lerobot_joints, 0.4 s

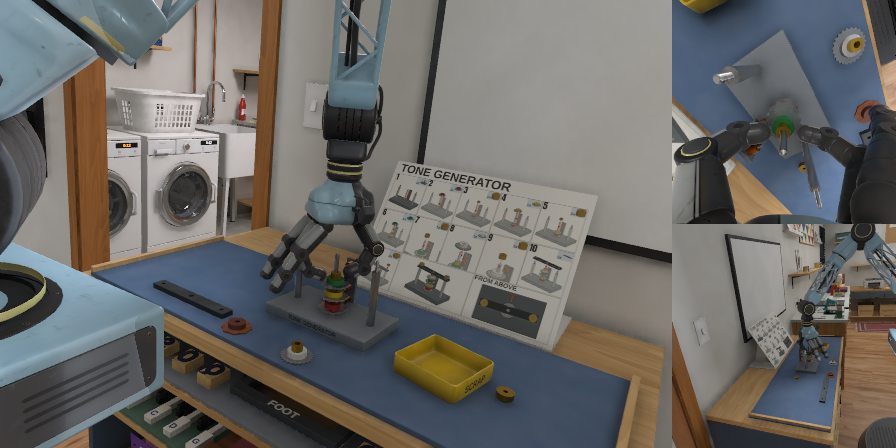R joints 36 36 41 119 -39 39 -112, 619 -30 92, 0 -1 -100, -80 60 -1, 32, tips 0 -29 158, 30 113 166, 0 27 160, -30 114 166. Torso joints 521. Camera -99 -438 411, 84 48 -26, 52 -85 9
{"j1.pos": 36.4, "j2.pos": 35.9, "j3.pos": 41.3, "j4.pos": 119.2, "j5.pos": -38.7, "j6.pos": 38.8, "j7.pos": -112.2, "grip.pos": 21, "thumb_x.pos": 0.0, "thumb_y.pos": -28.7, "thumb_z.pos": 158.0, "index_x.pos": 30.3, "index_y.pos": 113.0, "index_z.pos": 166.0, "middle_x.pos": 0.0, "middle_y.pos": 26.8, "middle_z.pos": 160.3, "ring_x.pos": -30.3, "ring_y.pos": 113.6, "ring_z.pos": 165.8, "t1.pos": 521.5}

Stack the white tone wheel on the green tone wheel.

{"j1.pos": 37.3, "j2.pos": 34.8, "j3.pos": 42.5, "j4.pos": 119.2, "j5.pos": -37.5, "j6.pos": 39.8, "j7.pos": -113.0, "grip.pos": 22, "thumb_x.pos": 0.0, "thumb_y.pos": -29.1, "thumb_z.pos": 158.1, "index_x.pos": 30.3, "index_y.pos": 124.0, "index_z.pos": 158.0, "middle_x.pos": 0.0, "middle_y.pos": 27.8, "middle_z.pos": 160.2, "ring_x.pos": -30.3, "ring_y.pos": 123.6, "ring_z.pos": 157.8, "t1.pos": 521.5}
